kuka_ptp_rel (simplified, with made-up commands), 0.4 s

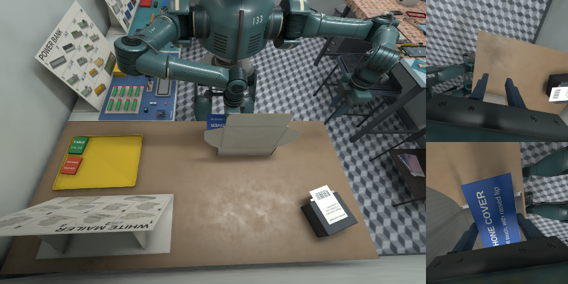R joints 101 22 -102 110 -82 80 -3, 373 -34 128, -1 -1 -100, -100 1 1, 82. L joints 107 79 -95 116 -81 99 -53, 371 362 201, 0 -1 -100, 100 -1 0, 38. Torso joints 361. Base. Camera 821 -134 726, -51 5 -86, 4 100 4

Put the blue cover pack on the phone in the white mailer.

R: PTP_REL {A1 -7.46, A2 -13.17, A3 -4.42, A4 -11.94, A5 -5.64, A6 -5.34, A7 2.20}
R: GRIP(76.9)
L: PTP_REL {A1 0.03, A2 -0.10, A3 0.02, A4 0.04, A5 0.02, A6 0.04, A7 0.13}
